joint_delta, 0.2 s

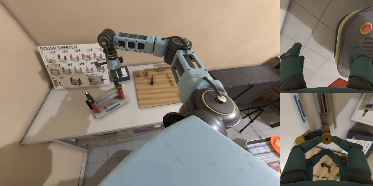R joints 92 50 -87 89 -89 94 -123, 523 -259 960, 0 0 -100, 95 -31 0, 18, tips 18 -16 130, 19 19 131, -19 4 131, -19 -6 131. L joints -13 22 -45 42 -163 18 -57, 92 290 374, 0 0 -100, 0 -100 0, 112, tips 19 66 131, 19 -66 131, -19 -66 131, -19 66 131. Torso joints 662. Base. Head -44 52. Camera 106 -53 1355, 44 -43 -78, -70 -72 0

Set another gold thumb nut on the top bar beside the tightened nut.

R495500496501497491500485t500520490i500465480m500467475r500533476 B500500500
